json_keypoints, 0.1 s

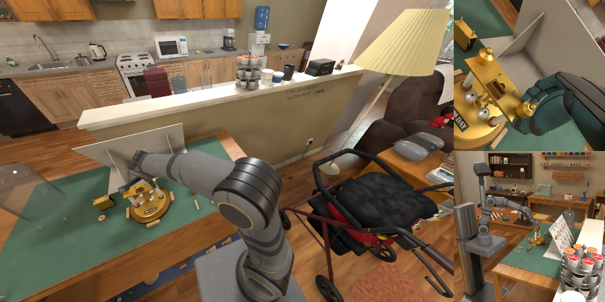R 454 272 165, -1 -1 -100, 97 24 -2, 28, tips 13 19 105, 20 60 106, 6 60 105. Base. Camera 16 129 660, 68 -27 -68, -37 -93 0
{"arm": {"points": [455.3, 272.5, 285.4, 430.1, 265.8, 165.8, 477.1, 277.4, 165.1], "thumb": [13.0, 18.6, 104.8], "index": [19.6, 59.6, 105.8], "middle": [5.5, 59.8, 105.3]}, "base": [0.0, 0.0, 0.000]}

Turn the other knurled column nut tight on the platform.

{"arm": {"points": [457.1, 271.3, 287.1, 438.4, 253.9, 167.4, 474.4, 287.2, 166.9], "thumb": [12.8, 18.2, 104.8], "index": [20.1, 60.0, 105.8], "middle": [5.5, 59.9, 105.3]}, "base": [0.0, -0.1, 0.000]}
